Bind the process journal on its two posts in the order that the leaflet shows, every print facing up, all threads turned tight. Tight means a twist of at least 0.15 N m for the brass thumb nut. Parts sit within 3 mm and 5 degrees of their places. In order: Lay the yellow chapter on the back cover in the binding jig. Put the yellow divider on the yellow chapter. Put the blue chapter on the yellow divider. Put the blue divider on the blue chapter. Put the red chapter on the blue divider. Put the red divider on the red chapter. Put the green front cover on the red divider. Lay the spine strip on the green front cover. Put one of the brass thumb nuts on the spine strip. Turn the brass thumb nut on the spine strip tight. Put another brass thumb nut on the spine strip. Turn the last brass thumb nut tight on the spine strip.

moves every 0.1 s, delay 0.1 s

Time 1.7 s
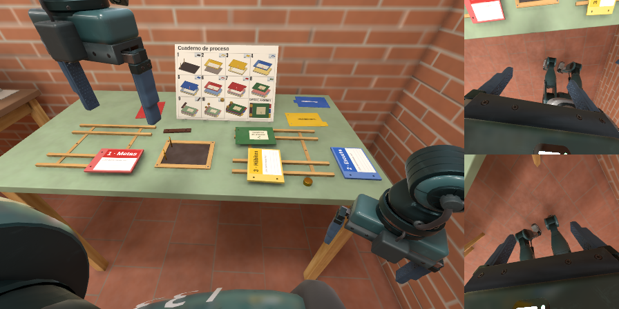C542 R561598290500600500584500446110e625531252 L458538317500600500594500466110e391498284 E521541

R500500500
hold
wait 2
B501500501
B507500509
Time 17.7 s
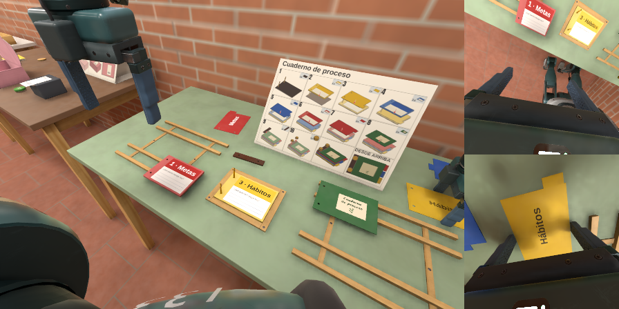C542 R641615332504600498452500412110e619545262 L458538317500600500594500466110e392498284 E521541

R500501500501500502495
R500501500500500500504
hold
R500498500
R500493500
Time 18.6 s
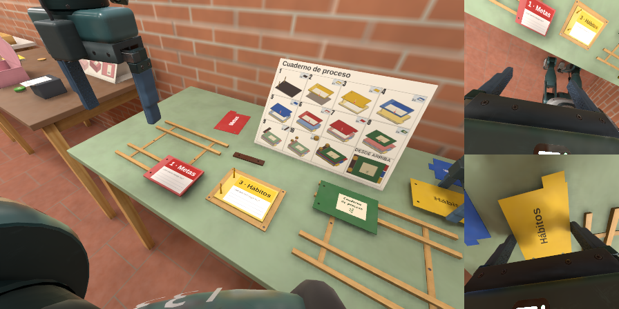C542 R641607332500600501452501412109e621539260 L458538317500600500594500466110e392497284 E521541

R500476500
R500485500
hold
R500498500
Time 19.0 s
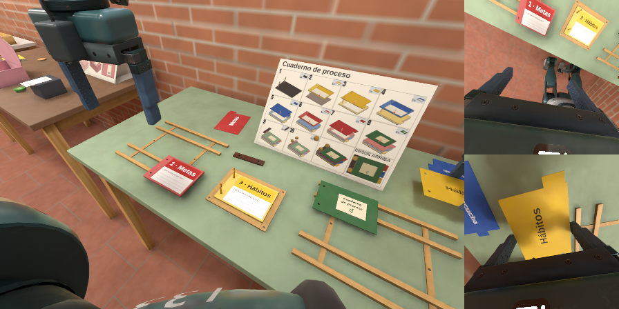C542 R641598332500600500452500412109e620536260 L458538317500600500594500466110e391498284 E521541

R500500500
hold
R499500499
R493500492
R485500484
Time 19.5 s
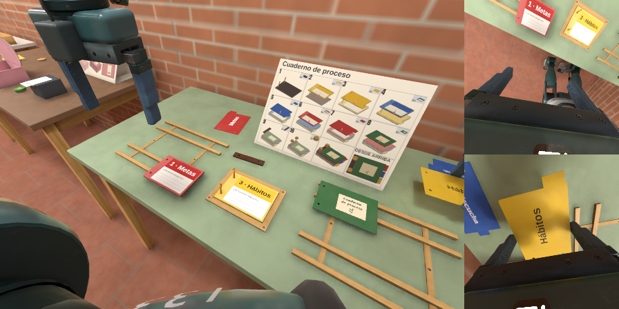C542 R640598330500600500452500412109e622536258 L458538317500600500594500466110e391498284 E521541

R473500473
R462500465
R451500459500501500500
R444500457
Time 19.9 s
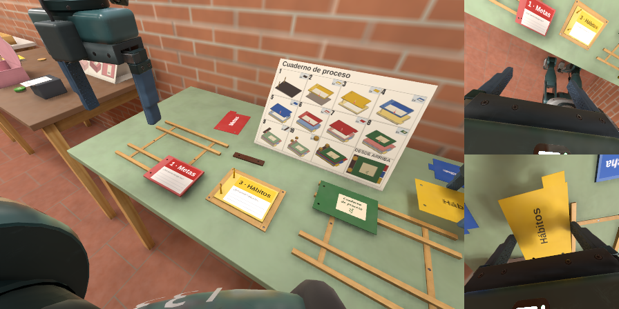C542 R624598316501600501452501413109e630533242 L458538317500600500594500466110e391498284 E521541

R442500461
R442500467e503495486
R442500474
R442500480499501501500
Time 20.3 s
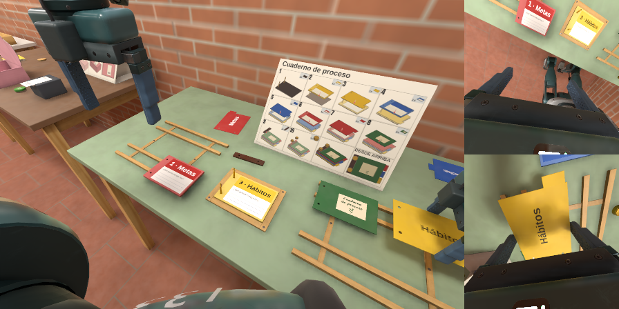C542 R600598301501600501451501413109e632532234 L458538317500600500594500466110e392498284 E521541

R443501487
R443501493
R443501499500500501500
R443501505e480493544
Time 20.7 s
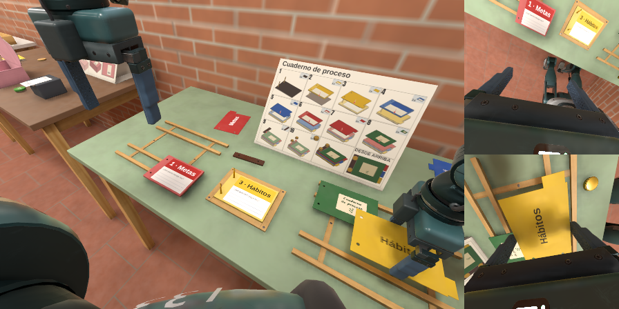C542 R575598296500600501450501413109e628531245 L458538317500600500594500466110e392498284 E521541

R444501513e473494550
R445501519500501500500
R445502525
R446501532
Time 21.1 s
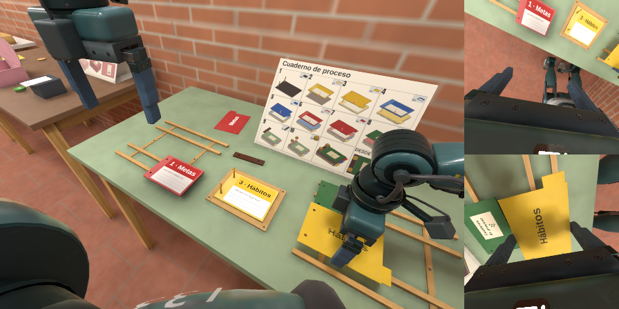C542 R550599304501600500450500414109e614530267 L458538317500600500594500466110e392498284 E521541

R446501538
R447502543
R452502545502501500500
R459501543e450503526
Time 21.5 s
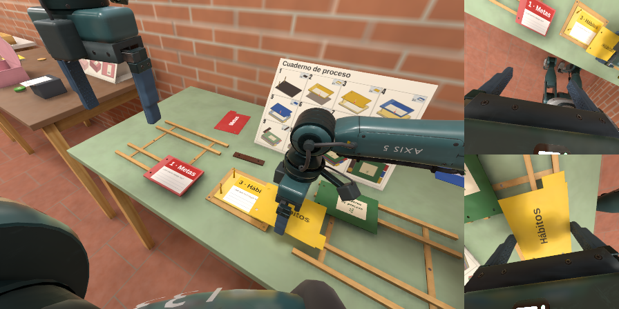C542 R527600321501600500449501414109e591532285 L458538317500600500594500466110e392498284 E521541

R468501537
R476501530
R485501521
R493500513
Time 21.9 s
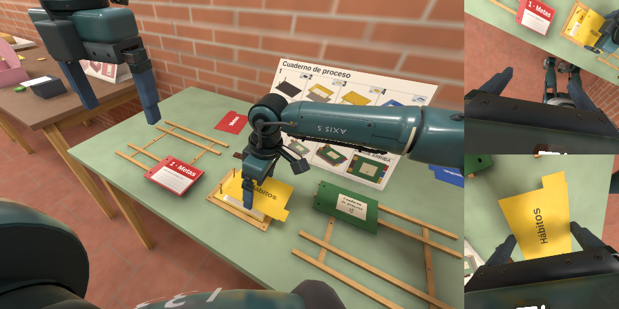C542 R515600333501600501449501414109e576534290 L458538317500600500594500466110e392498284 E521541

R498500507
hold
hold
hold
hold
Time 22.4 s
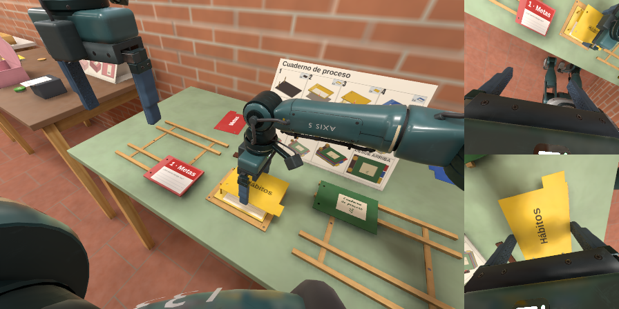C542 R514600335500600501449501414109e574534291 L458538317500600500594500466110e391498284 E521541

R494501504
R488502508499500500500
R488504507
R492505505
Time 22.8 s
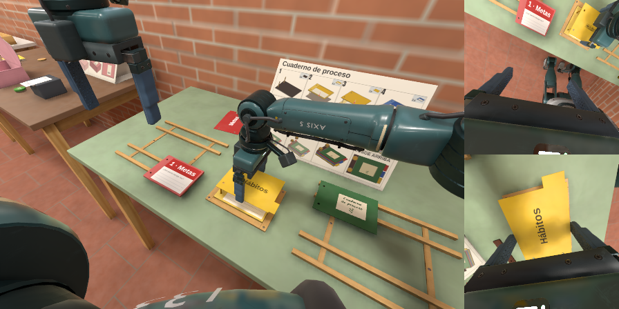C542 R511601337501600500449500414109e569536292 L458538317500600500594500466110e392498284 E521541

hold
R499501501
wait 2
R500501500
R500502499
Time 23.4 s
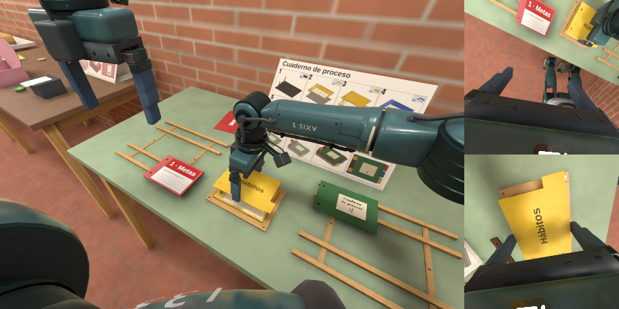C542 R510602338500600500449501414109e568536292 L458538317500600500594500466110e391498284 E521541

R500503500
R501505500
R500511500
R500516500
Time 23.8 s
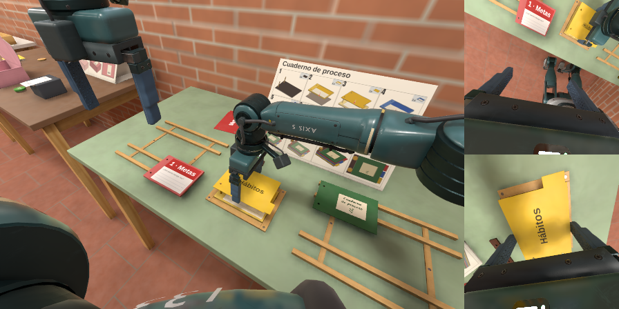C542 R510604338501600501449501414109e568538292 L458538317500600500594500466110e391498284 E521541

R500517500
R500516500
R500511499
R500505500
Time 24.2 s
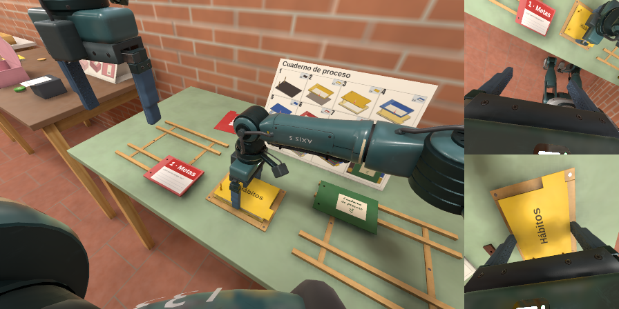C542 R510612338501600500449501414109e567542292 L458538317500600500594500466110e391498284 E521541

hold
hold
hold
R500500500500500501510
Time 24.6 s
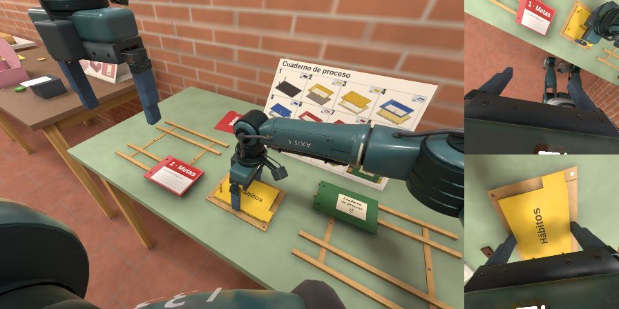C542 R510612338500600501449501414109e567542292 L458538317500600500594500466110e391498284 E521541

hold
hold
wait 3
R500498500
R500494500
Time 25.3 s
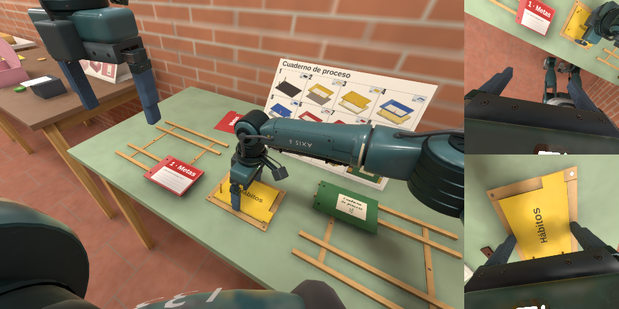C542 R510612338500600500449500414110e568542292 L458538317500600500594500466110e391498284 E521541

R500487500
R500480500
R500476500
R502477498
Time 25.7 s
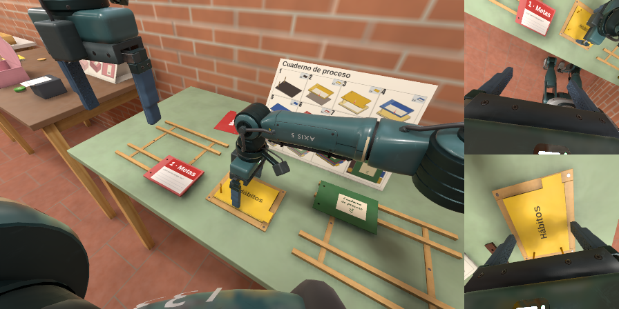C542 R510604338500600501449500414110e569537292 L458538317500600500594500466110e391498284 E521541

R513485490500495500500
R528493481500489500500
R542497472500484500500
R551498465499481500500
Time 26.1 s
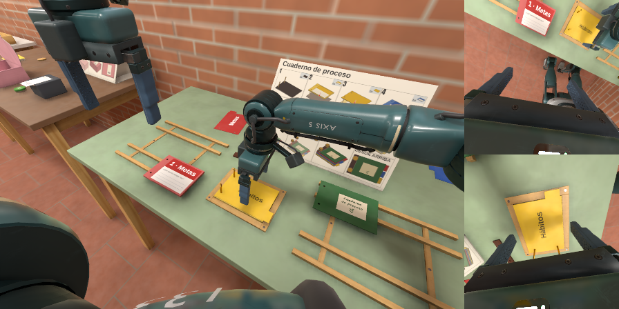C542 R521599330500600501462501408110e583534288 L458538317500600500594500466110e391498284 E521541

R554498462499480500500
R554498462499479500500
R554499462499479499500e551495461
R555499462499479499500e546495457
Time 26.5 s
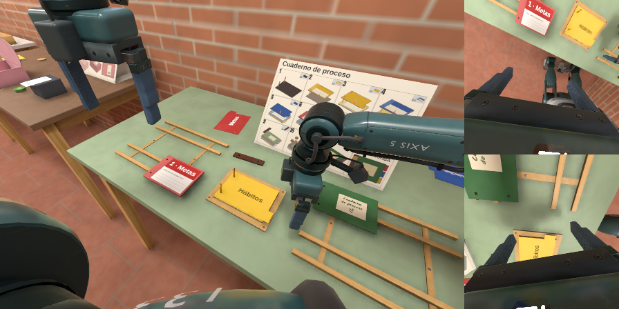C542 R542599317499600501488501401110e607532274 L458538317500600500594499466110e391498284 E521541

R555499462499480500500e545498450
R555499462499480500500e541500445
R555499462499479500500e536500440
R554499462499479500500
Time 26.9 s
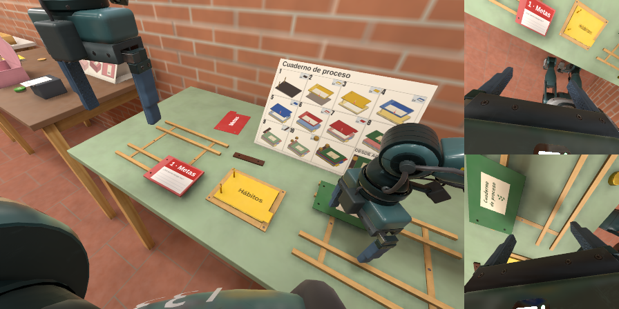C542 R566598301500600501519501402110e626531250 L458538317500600500594500466110e391498284 E521541

R554499462499479500500
R555500461499479499500
R555500462499479499500
R555500462499479500500
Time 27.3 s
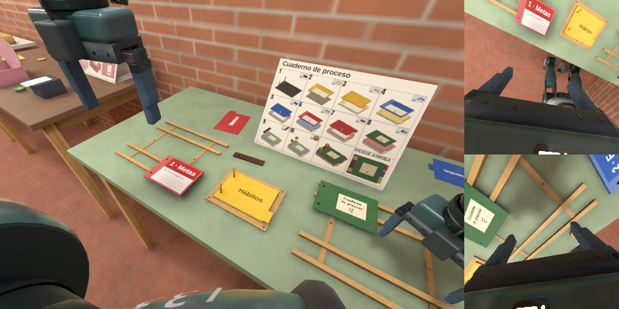C542 R590597285500600501549501413110e635535220 L458538317500600500594499466110e391498284 E521541

R556500462500480500500
R555500462500480499500
R550501465499481499500
R544501470499484499500
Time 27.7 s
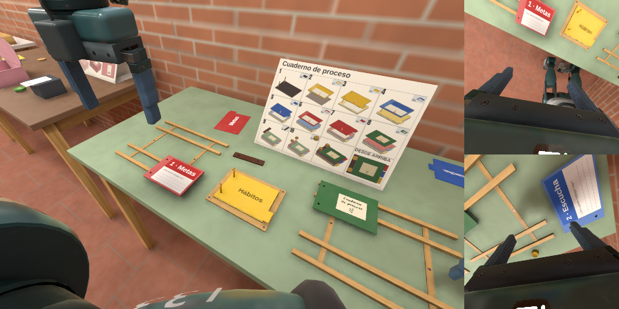C542 R614597269499600501573501431110e632540193 L458538317500600500594500466110e391498284 E521541

R535500477499488499500
R526500482499491500500
R517500488500494500500
R510500493500496499500
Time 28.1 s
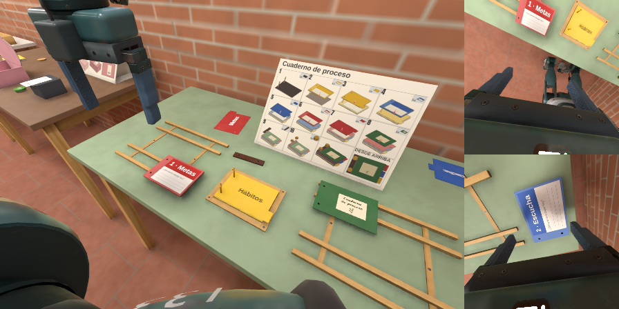C542 R628597260499600500584501445110e628541184 L458538317500600500594500466110e391498284 E521541

R505500497
hold
hold
hold
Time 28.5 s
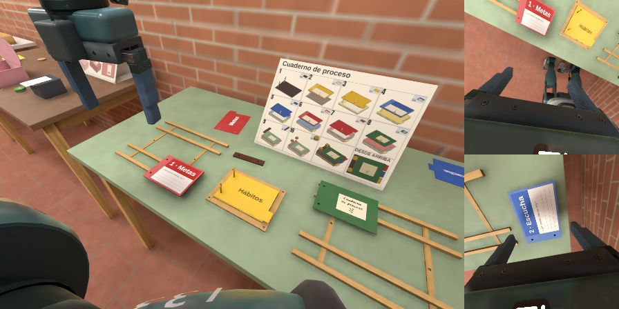C542 R629597258500600500585500447110e628541183 L458538317500600500594500466110e391498284 E521541

R500505502504500500500e496505495
R501510504509500500500
R502515505511500500500
R501521504511501499500
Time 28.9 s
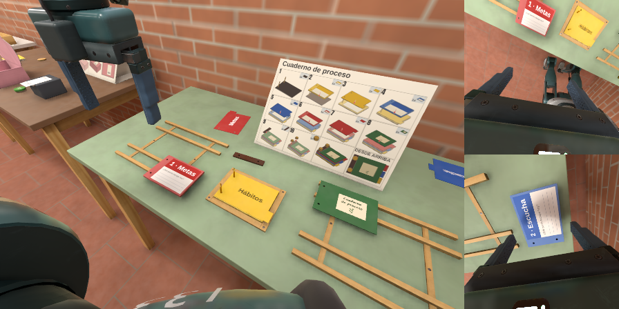C542 R630601260500599511585506447110e626543179 L458538317500600500594500466110e391498284 E521541

R501521503508501499500
R501519501504500500500
R500517501
R500515501
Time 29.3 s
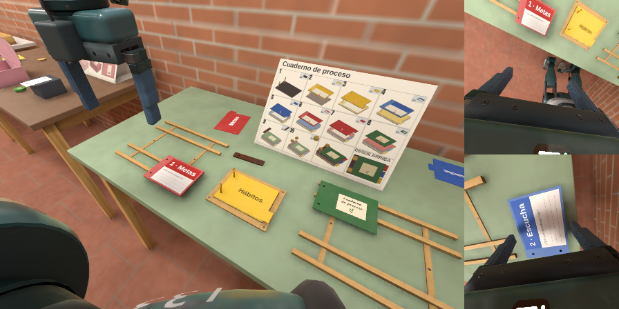C542 R630610261500598518585509448110e625543177 L458538317500600500594500466110e391498284 E521541

R499510500
R499504500
R498500502
R497500502500500499500
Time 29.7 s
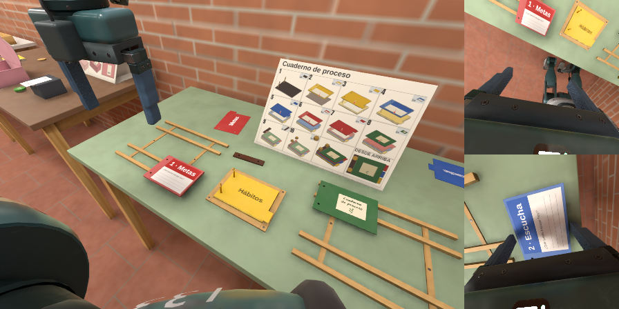C542 R630613261500598518585509447110e626543178 L458538317500600500594500466110e391498284 E521541

R497503502497501495500
R497506502494502492500
R498505502493500496500
R499503501492499502500
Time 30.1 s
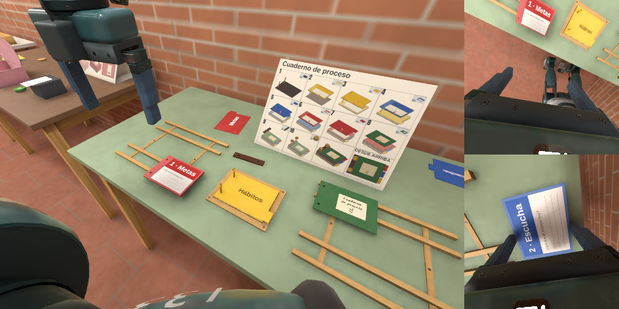C542 R628614262508599511584499446110e628542183 L458538317500600500594500466110e392498284 E521541

R500501500492499506500
R500501500492500507493
R500500500495500504500
hold
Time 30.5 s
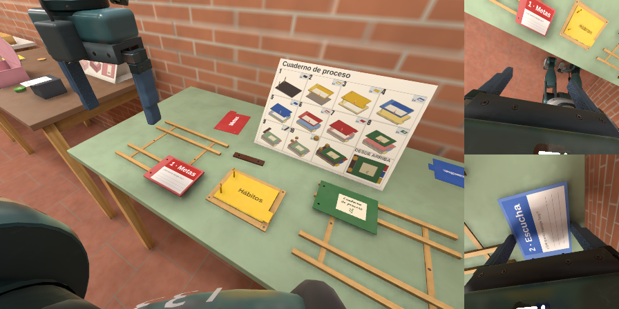C542 R628614262501600501585500447109e630541189 L458538317500600500594500466110e391498284 E521541

hold
R500500500
R500497500
R500492500
R500483500
